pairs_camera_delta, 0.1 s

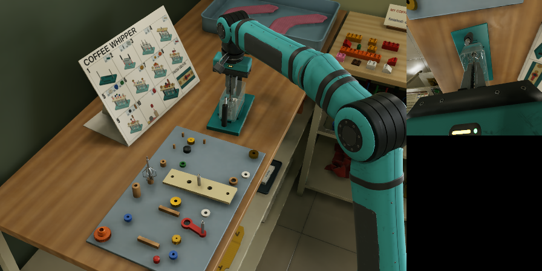R 88 -145 1456, 0 73 68, -95 -22 23, 4. Camera 980, 1 -75 -67

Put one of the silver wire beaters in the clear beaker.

position x=-1 y=+4 z=+4 grip=-4
